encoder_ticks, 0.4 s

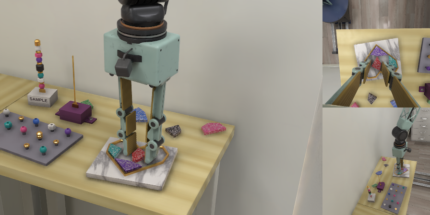R joints -45 49 100 0 32 -127, 599 563 43, 0 0 -100, 15 99 0, 39. Torso joints 154. Camera -129 234 560, 82 32 -47, 38 -92 3
1540,2600,3185,2050,2408,605,39,154

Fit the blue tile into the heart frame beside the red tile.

1540,2598,3183,2050,2413,605,39,154
